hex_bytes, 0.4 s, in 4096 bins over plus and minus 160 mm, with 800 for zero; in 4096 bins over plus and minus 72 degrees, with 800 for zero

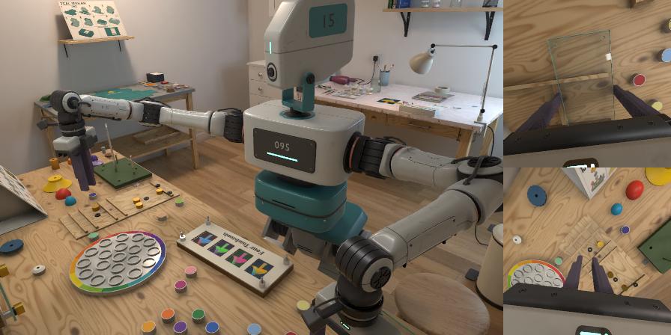R -517 489 942, 1 100 0, 19 0 98, 24. L 148 594 386, 0 100 1, -59 0 81, 128. Base. Camera 617, -1 43 90, 100 3 0

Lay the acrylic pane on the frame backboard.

800800800800800800D088018007FC800800800210800800800
